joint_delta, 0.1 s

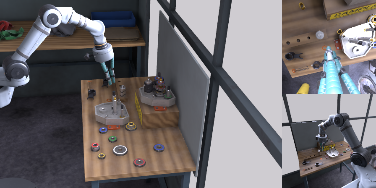R joints 20 -37 32 89 -20 55 -24, 653 63 133, 22 0 -98, 48 -87 11, 11. Torso joints 759. Base. Camera 519 -1633 1020, 15 86 -49, 99 -16 2

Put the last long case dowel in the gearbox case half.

R542515472518505517432496
